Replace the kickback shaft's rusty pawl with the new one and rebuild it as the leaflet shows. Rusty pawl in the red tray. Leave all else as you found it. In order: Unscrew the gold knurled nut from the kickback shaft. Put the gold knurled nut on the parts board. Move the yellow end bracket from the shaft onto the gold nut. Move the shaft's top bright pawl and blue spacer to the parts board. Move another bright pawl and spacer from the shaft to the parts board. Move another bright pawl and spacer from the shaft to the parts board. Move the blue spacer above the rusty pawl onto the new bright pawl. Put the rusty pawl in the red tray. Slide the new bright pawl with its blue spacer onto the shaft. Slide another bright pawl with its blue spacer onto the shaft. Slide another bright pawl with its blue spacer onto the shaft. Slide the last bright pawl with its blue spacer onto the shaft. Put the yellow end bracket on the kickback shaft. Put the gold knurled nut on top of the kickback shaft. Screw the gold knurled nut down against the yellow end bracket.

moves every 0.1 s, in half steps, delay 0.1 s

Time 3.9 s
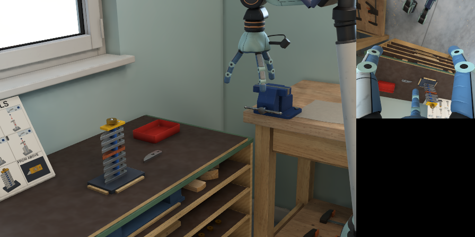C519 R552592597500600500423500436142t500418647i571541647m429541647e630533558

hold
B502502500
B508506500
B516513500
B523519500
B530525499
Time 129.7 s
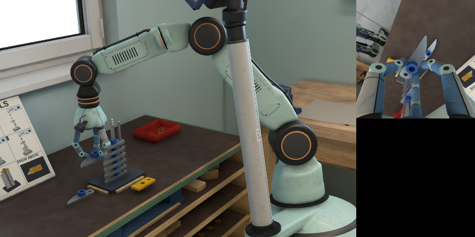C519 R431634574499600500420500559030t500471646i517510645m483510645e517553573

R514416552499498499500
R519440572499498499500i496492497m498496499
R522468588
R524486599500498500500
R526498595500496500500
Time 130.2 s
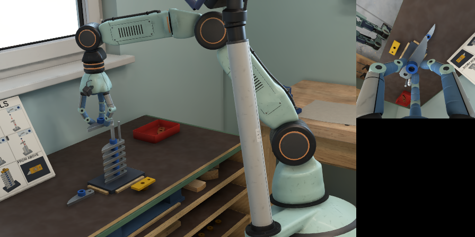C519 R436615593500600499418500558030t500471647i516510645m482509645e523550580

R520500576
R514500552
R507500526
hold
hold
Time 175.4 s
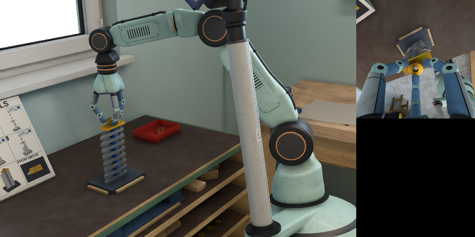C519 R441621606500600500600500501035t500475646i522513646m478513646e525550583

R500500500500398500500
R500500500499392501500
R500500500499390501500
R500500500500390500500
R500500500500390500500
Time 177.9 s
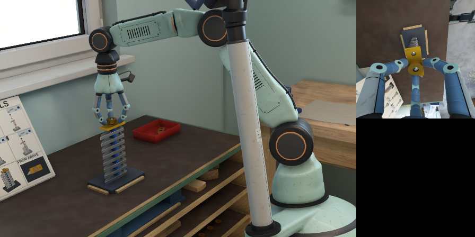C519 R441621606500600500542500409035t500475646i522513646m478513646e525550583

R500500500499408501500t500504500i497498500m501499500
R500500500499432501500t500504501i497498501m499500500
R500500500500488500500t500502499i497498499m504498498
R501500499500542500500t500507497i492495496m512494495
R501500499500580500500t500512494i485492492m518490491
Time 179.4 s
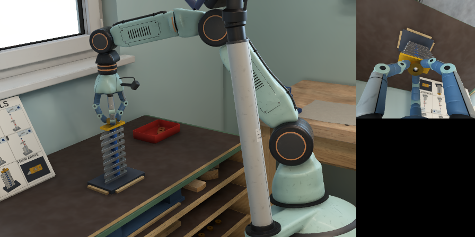C519 R442622606500600501413500451027t500479646i519510646m482511646e525549583

R500498500500610500500
R499500501500608500500i483495492m515488491
R499500501500610500500
R501498501500610500500
R501498501500608500500
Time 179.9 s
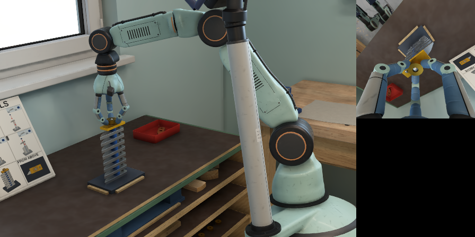C519 R441622606500600500409500541027t500479646i519510646m481510646e525549583

R501498501500610500500
R501498501500610500500
R501498501500612500500
R501498501500610500500
R501498501500610500500
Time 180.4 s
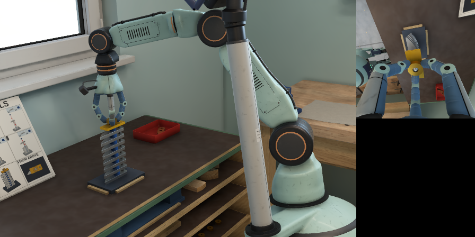C519 R441622606500600500497500600027t500479646i519510646m481510646e525550583

R503498500500612500500
R503498500500610500500
R503498500501612499500
R501498499501612499500
R501498499500608500500t500510496i488496495m512492494
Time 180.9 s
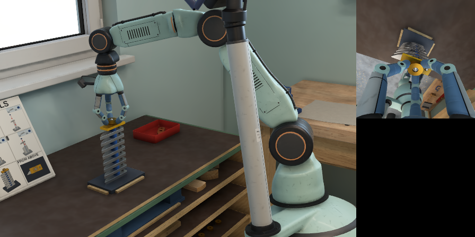C519 R441622606500600500585500553027t500479646i519510645m481510646e525550583

R501498499501592501500t500503499i496499499m504497499
R501498499501572499500t500499500i501500500m499500500
R501500499500540500500t500497500i503502500m497501500
R500500500500514500500t500497500m497501500
hold
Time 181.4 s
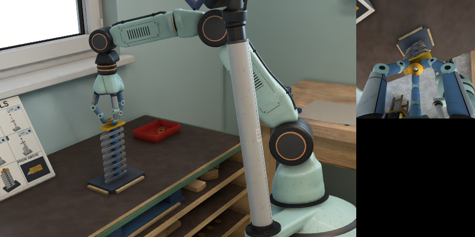C519 R441622606500600500600500493032t500476646i522511646m479511646e525549583

Rt500498500m498501500
Ri501501500m498502500
Rt500499500i501501501
R500500500500486500500t500499500i501502501
R500500500500460500500
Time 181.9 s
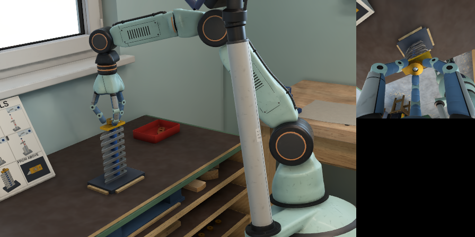C519 R441622606500600500600500496037t500473646i523513647m476513646e525549583

R500500500500432500500t500499500i501501500
R500498500500410500500
R500498500499400501500
R500498500499394501500
R500500500500394500500
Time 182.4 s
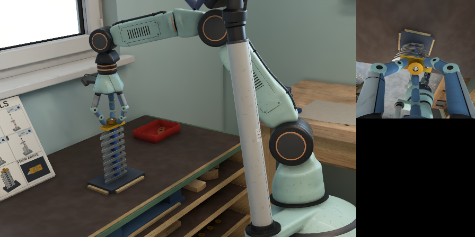C519 R441621606500600500578500562039t500473646i524514647m476514646e525549583

R500500500500394500500
R500500500500394500500
R500500500500396500500
R500500500500396500500
R500500500500392500500
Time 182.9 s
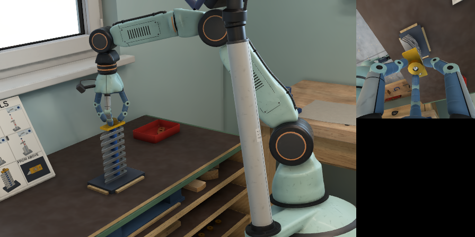C519 R441621606500600500491500600039t500473646i524514647m476514646e525549583

R500500500499394501500
R500500500499394499500
R500500500500394500500
R500500500500394500500
R500500500500394500500
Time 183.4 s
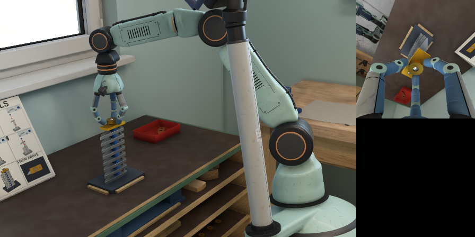C519 R442621606500600500407500537039t500473646i524514647m476514646e525549583

R500500500500396500500
R500500500500396500500
R500500500500396500500
R500500500500396500500
R500500500500396500500
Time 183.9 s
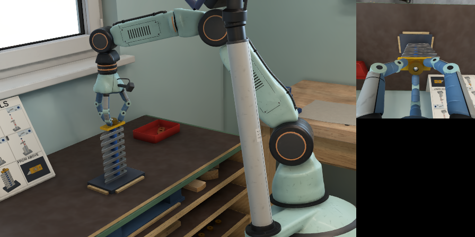C519 R442621606500600500412500452039t500473646i524514647m476514646e525549583

R500500500500394500500
R500502500500394500500
R500502500500394500500t500505500i496497500m504498500
R500502500500394500500
R500500500500404500500t500505500i496498500m504498500
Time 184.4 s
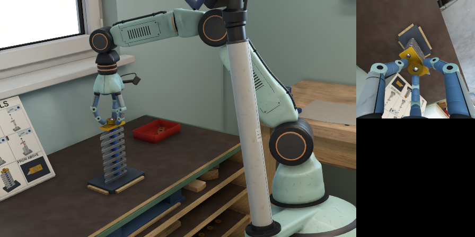C519 R442622606500600500501500400033t500476646i522512647m479512647e525549583

R500500500500420500500t500505500i495498500m504498500
R500500500500446500500t500501500i499500500m501500500
R500500500500476500500t500505498i493496497m508496497
Rt500510495i488492493m515494493
Rm514494494
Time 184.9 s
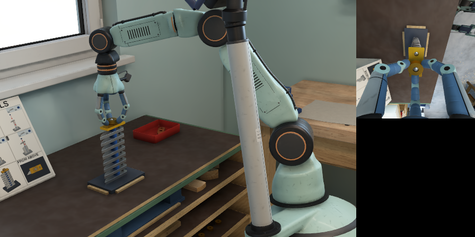C519 R441622606500600500542500409027t500479646i518511646m480510646e525549583

Rt500509496m513495494
R501500499500514500500i489493495
R501500499500540500500
R500500500500568500500t500509496i488493494m514495494
R500500500500590500500t500511495i486492493m515494493
R501500499500602500500t500512495i484491492m516492492
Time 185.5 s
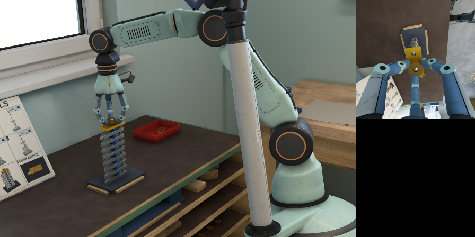C519 R441622606500600500507500400027t500479646i519510646m481511646e525549583

R501500499500608500500t500513494i483491491m517492491
R501500499500606500500
R500498500499608499500
R500498500499606499500
R500500500501606499500
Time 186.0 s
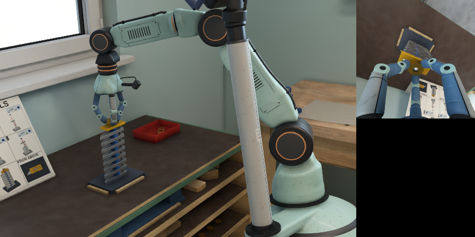C519 R441622607500600500420500440027t500479646i519510646m482511646e525550583

R501498499501608499500
R499498499500606500500
R499498499500606500500
R500498500501606501500
R500500500501598501500
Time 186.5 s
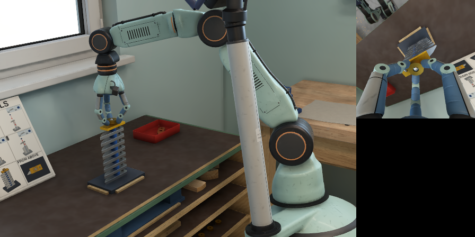C519 R442622606500600500406500535027t500479646i519510646m482511645e525549583

R499500499500580500500i482493491m514491492
R497498500500562500500i480496492m512488493
R499498501500546500500t500510496i482500493m509487494
R501498501500536500500t500511495i480502493m510484493
R501498501500534500500t500512495i479503492m511482492
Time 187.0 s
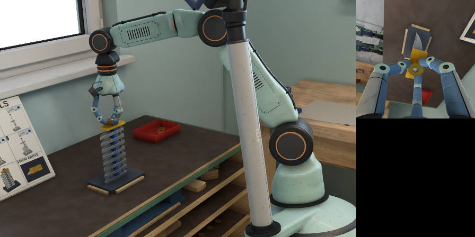C519 R441622606500600500444500583026t500479646i520504645m485516645e525549583

R501498501500530500500m510481492
R501498501500520500500i478505492m510480492
R501498501500514500500m509479491
R501498501500512500500i477506492m509478491
R501498501500512500500
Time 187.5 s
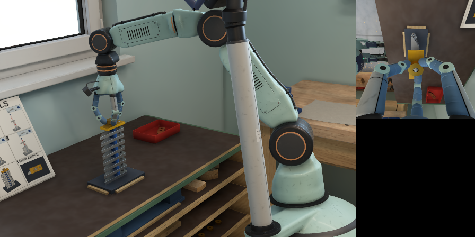C519 R441622606500600500460500592026t500480646i520505645m485516646e525549583

R501498501500514500500t501511495i478506492m508477491
R503498503500514500500
R503498503500512500500
R500500500500498500500
hold
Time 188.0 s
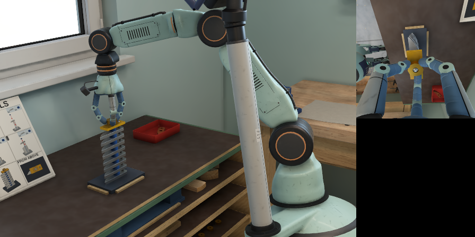C519 R441622606500600500470500595026t500480646i520504645m484515646e525550583

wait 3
R501498501t501508497i486500495m507484494
Rt500502499i495501499m502495499
R501496501t500499500i501501500m499501500
R501494499t500497500i502503500m497502500
R500482500t500495500i504505500m495502500
